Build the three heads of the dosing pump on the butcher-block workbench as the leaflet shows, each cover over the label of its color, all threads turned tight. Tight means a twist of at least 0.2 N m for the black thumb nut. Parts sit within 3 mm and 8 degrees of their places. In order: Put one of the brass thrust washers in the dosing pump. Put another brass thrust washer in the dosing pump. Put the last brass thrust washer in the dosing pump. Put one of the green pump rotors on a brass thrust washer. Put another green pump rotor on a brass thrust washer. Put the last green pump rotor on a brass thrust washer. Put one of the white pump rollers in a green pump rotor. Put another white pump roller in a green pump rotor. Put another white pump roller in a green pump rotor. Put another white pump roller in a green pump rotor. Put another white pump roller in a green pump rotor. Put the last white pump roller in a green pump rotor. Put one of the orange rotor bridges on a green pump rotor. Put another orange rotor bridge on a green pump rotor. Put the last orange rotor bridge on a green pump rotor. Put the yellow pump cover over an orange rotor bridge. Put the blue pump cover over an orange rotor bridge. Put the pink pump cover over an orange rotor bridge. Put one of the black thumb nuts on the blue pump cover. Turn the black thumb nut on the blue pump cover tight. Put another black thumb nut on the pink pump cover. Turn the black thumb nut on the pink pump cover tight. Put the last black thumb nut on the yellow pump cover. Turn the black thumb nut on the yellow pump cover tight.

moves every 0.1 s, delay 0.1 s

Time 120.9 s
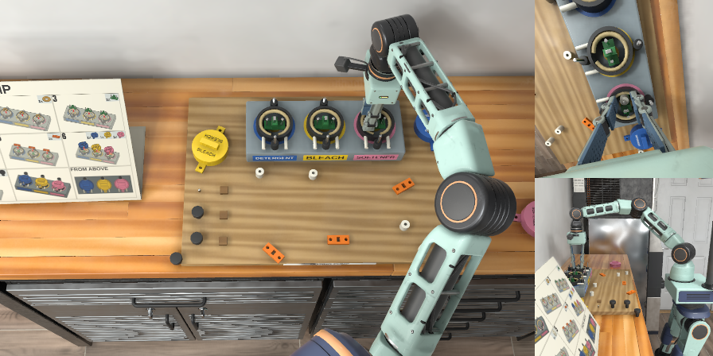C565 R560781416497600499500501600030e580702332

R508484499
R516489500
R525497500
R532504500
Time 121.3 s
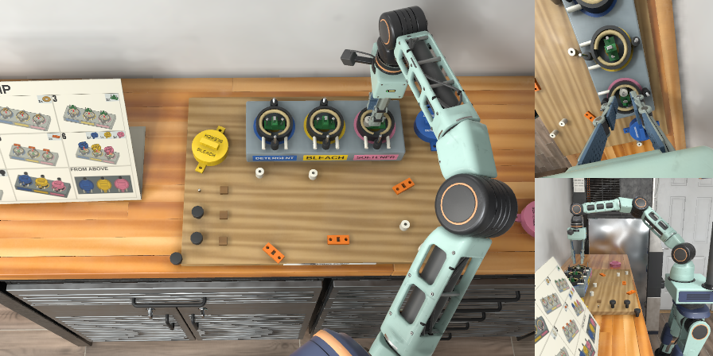C565 R564774416497600499500501600030e580701330

R542510499
R549512499e521511496
R551513500e521513497
R551514500e519514499
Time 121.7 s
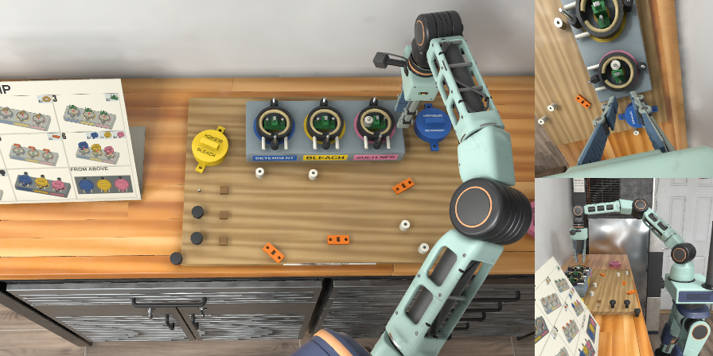C565 R582778416497600499500501600030e587704329

R551513500e518516500
R551513499500501499500
R551513499
R547512500
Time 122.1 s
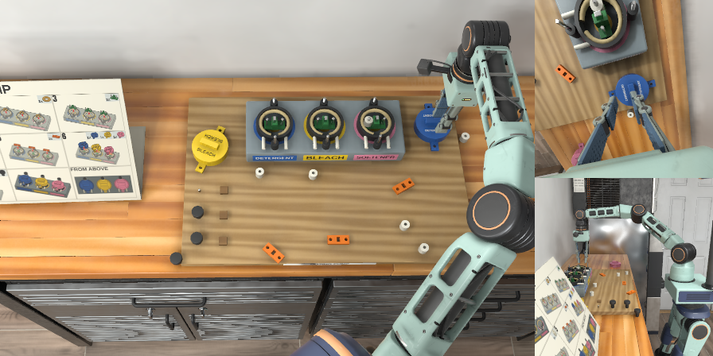C565 R605784416497600499501501600030e595711329

R538510500
R526507500
R512503500
R503501500
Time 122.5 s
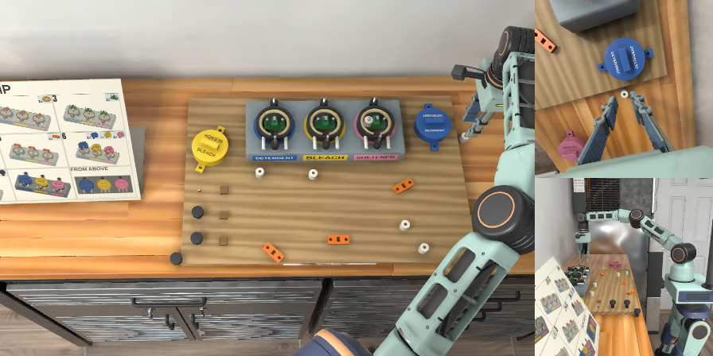C565 R621788415497600500501500600030e599718331

hold
hold
R500509500
R500519500
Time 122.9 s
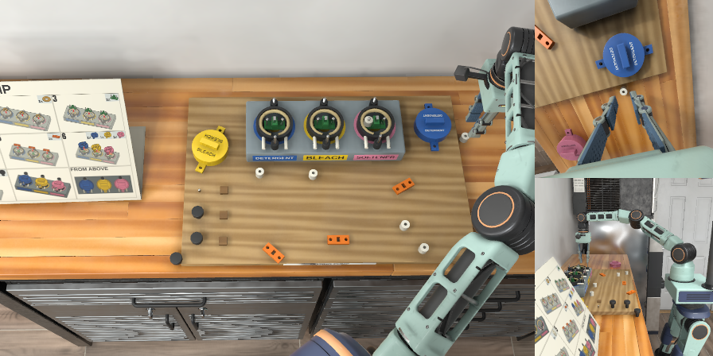C565 R622789415497600500501500600030e599719331

R500523500
R499521500
R499515500
R500508500
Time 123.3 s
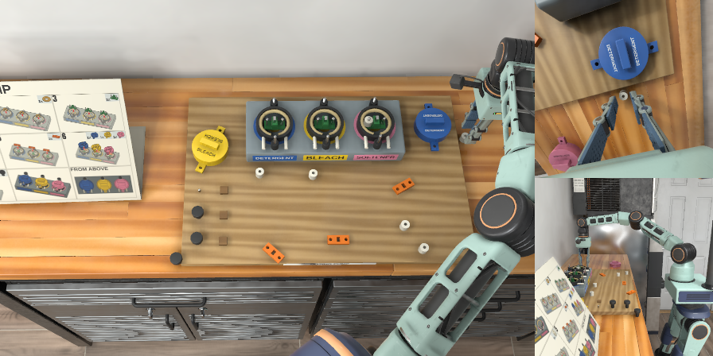C565 R622798415498600500501500600030e601720331

R500503500
hold
hold
R500500500500500500479
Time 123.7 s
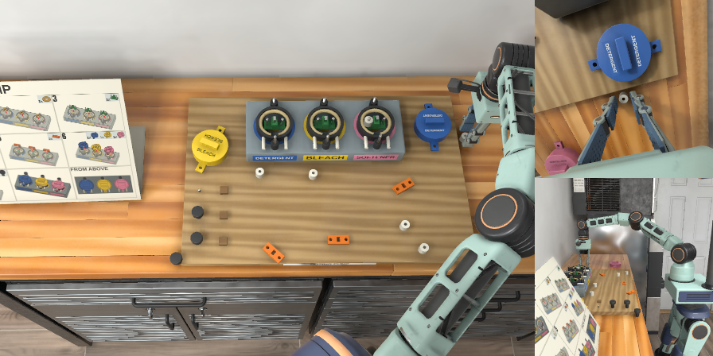C565 R622800415498600500501500600030e601721331

hold
hold
R500499500
R500491500
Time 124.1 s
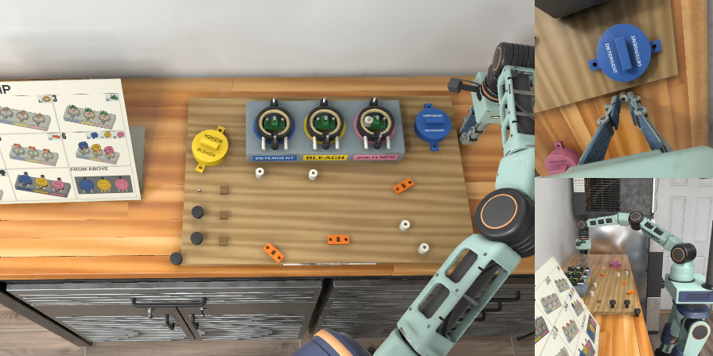C565 R622800415498600500501500600018e601721331

R499483500
R495480500
R490482500
R485484501e497493497
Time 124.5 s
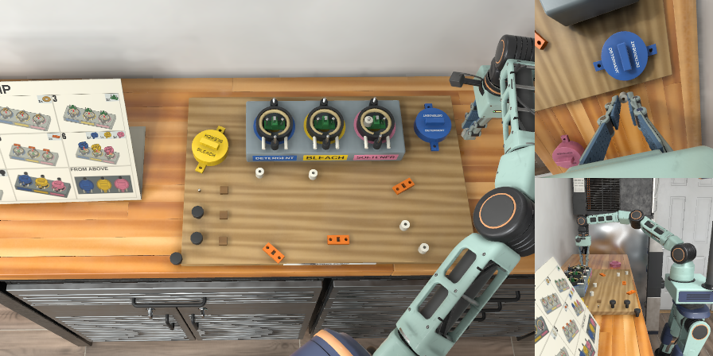C565 R621793415498600500501500600017e600719331

R479486501e496492497
R469484500
R458481500
R452481500
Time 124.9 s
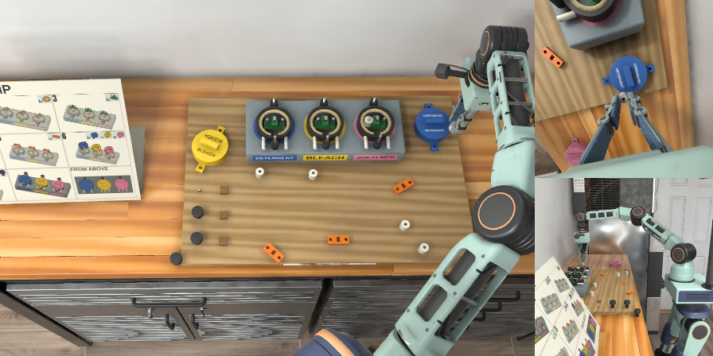C565 R609786416498600500501500600017e597714329

R452483501
R452484501
R452485501
R453485501500499501500
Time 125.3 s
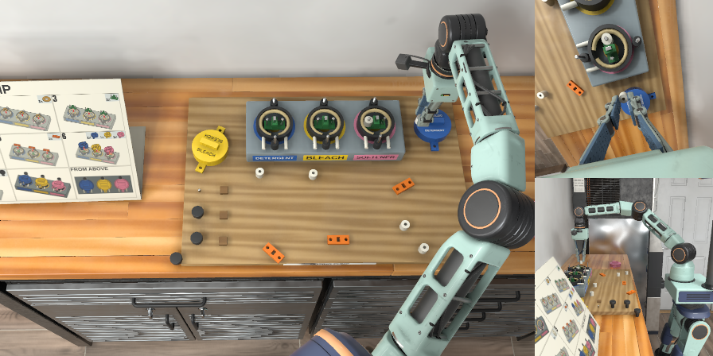C565 R588778416498600500501500600017e589706329

R457487501e486493503
R469493500e491497503
R481499500
R492501500
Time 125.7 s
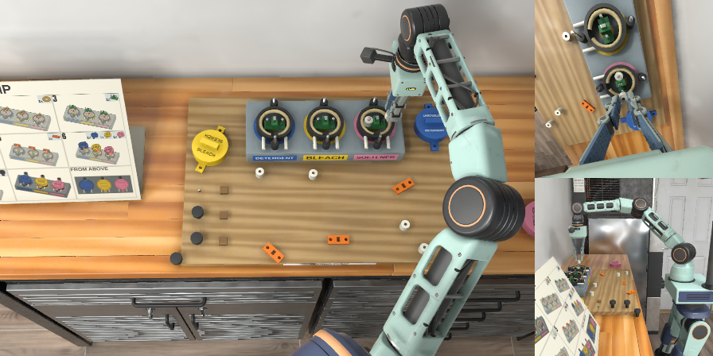C565 R571773416498600499500501600017e583702330

hold
hold
hold
R500500501
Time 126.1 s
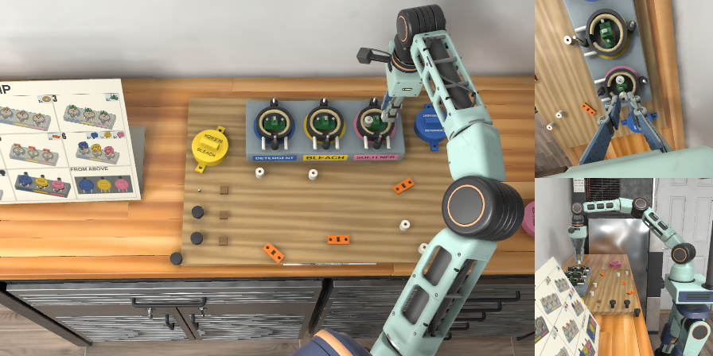C565 R570774416497600499500501600017e582702330

hold
R500502500
R500503500
R501505500
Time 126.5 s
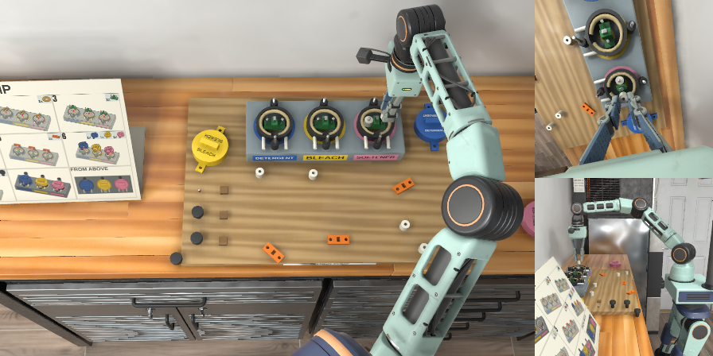C565 R570774416497600499500501600017e582702330

R500507500
R500508500
R500509500
R500511500
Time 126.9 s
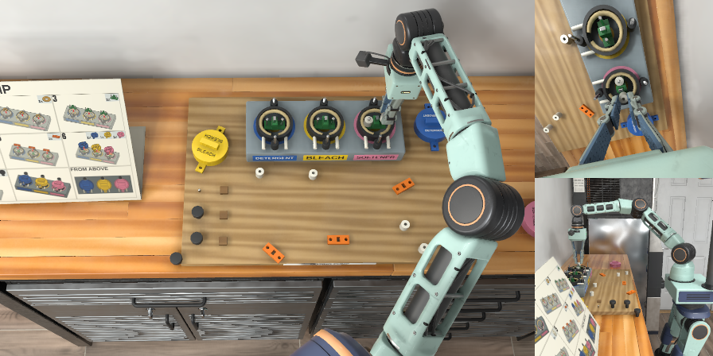C565 R570777416497600499500501600017e583703330

R500510500
R500507500
hold
R499501500
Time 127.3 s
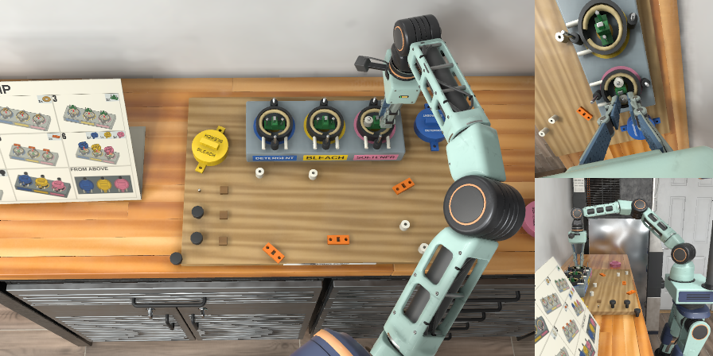C565 R570781416497600499500501600017e583703330

hold
hold
hold
R500500500500500500512
hold
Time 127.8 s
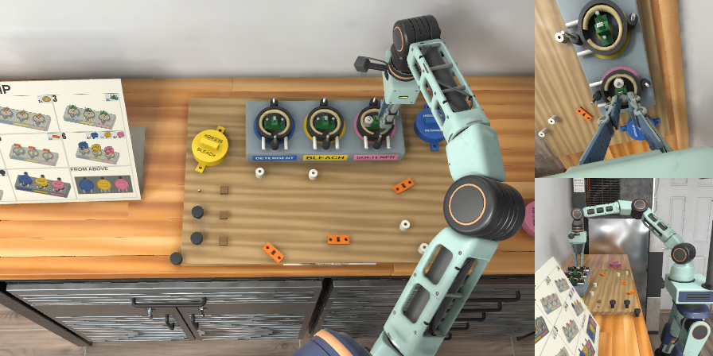C565 R570781416497600499500501600018e583703330

hold
R500499500
R500491500
R501481499
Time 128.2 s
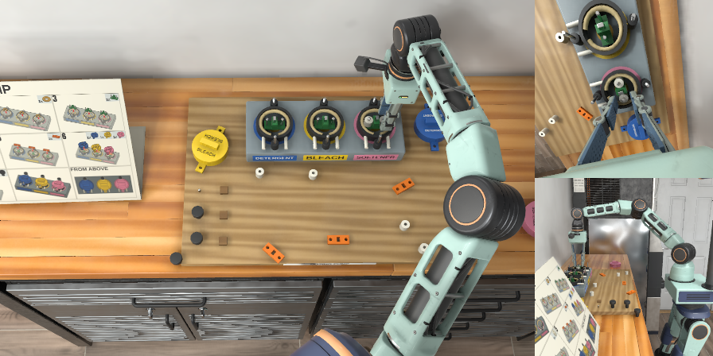C565 R570780416497600499500501600030e583703330

R501478495
R502480490
R504489480
R506499470e510482472
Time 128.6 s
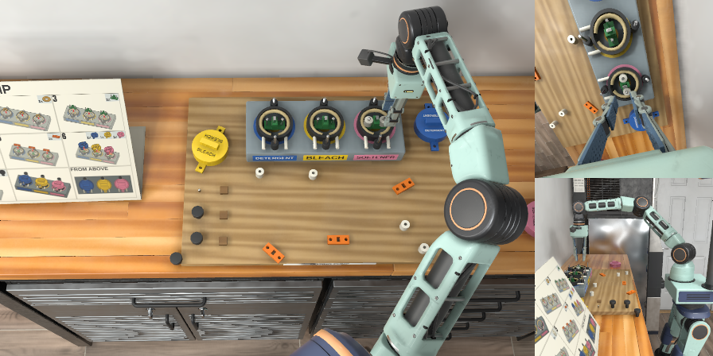C565 R571771413497600500500500600030e582700327

R507508461e511479464
R507513454e507477459
R507516451e503478458
R507517450e499479458
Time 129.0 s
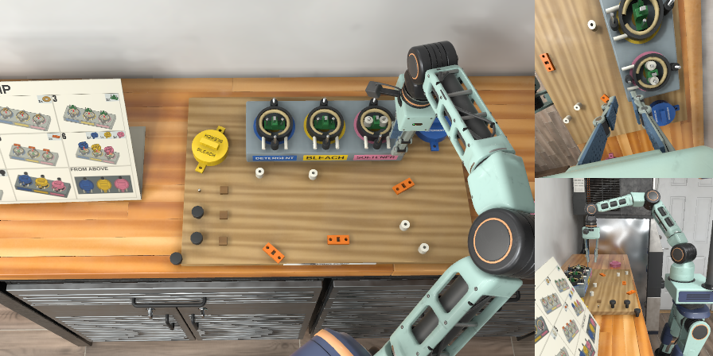C565 R573775395497600500500500600030e586690312

R508516451e495481460
R507517450e491482461
R507516452e488484465
R507515455e485486468
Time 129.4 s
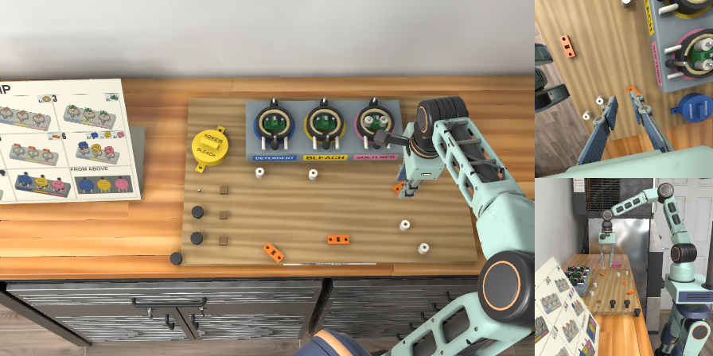C565 R577782374498600501500499600030e584681294

R505513463e486489475
R503509474e490493484
R502505488
R501501496
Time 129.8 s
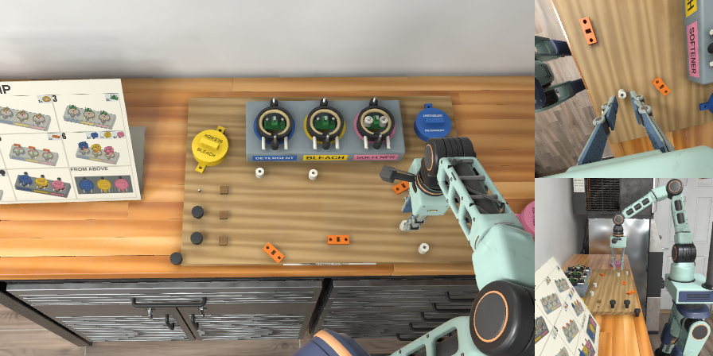C565 R579787360498600501500499600030e578676282

R500500500
hold
R500501500
R500504500
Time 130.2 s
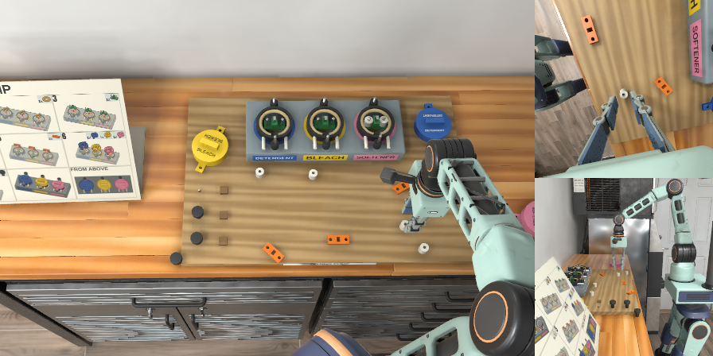C565 R579787360497600501500499600030e578676282

R500509500
R500512500
R500513500
R500510501
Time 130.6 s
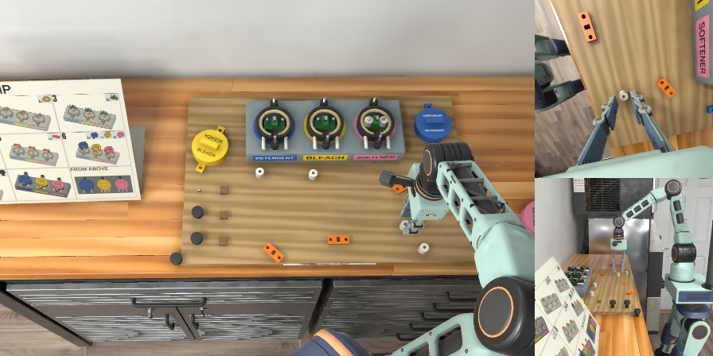C565 R579791360498600500500500600030e580677283

R500506501
hold
hold
hold
R500500500500500500480
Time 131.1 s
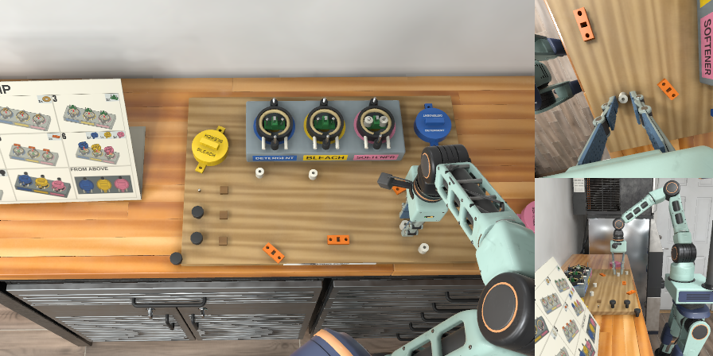C565 R579794360498600500500500600030e581678285

hold
hold
R500499500
R499493501
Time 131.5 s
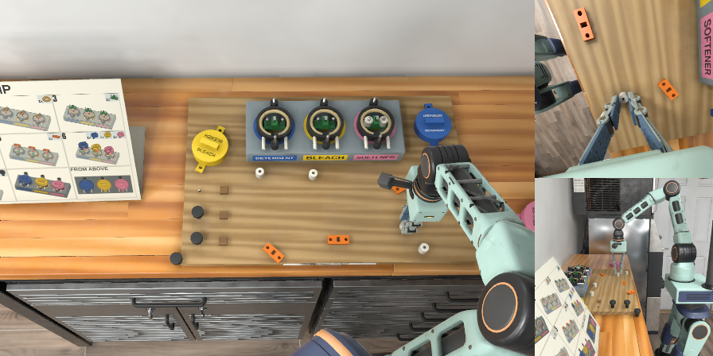C565 R579794360498600500500500600018e581678285

R498487504
R493487511
R488488520
R482488530
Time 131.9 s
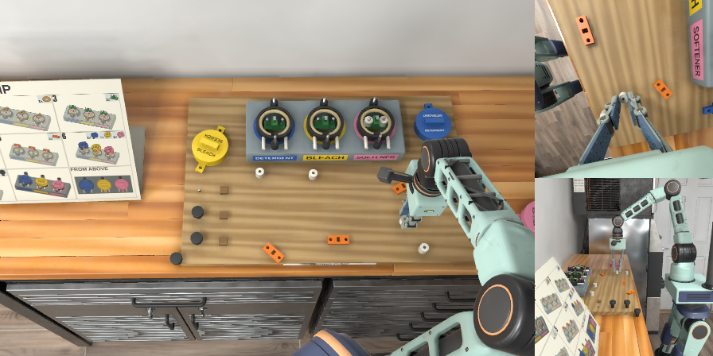C565 R577789362498600501500499600018e580677285

R476487538
R473487541
R473486541
R474486539
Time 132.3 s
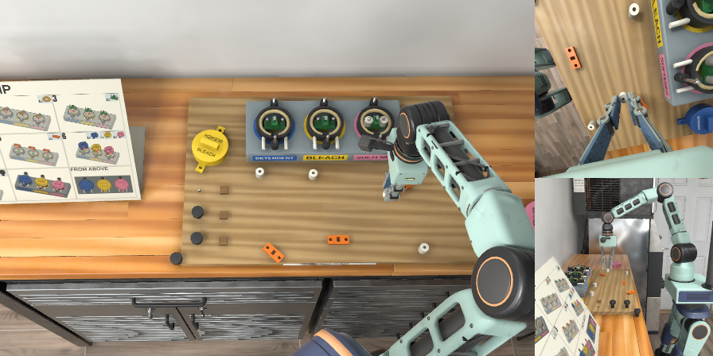C565 R567784377497600499500501600018e582681297

R474486540
R474486540
R474486540
R473486540
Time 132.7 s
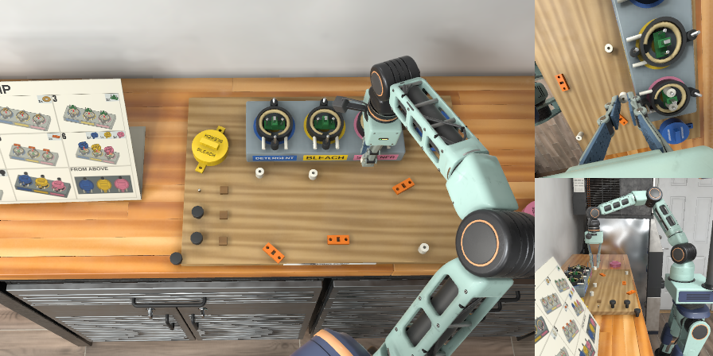C565 R556778394497600498500502600018e580688313

R474486539
R477488535
R480491529
R487500519
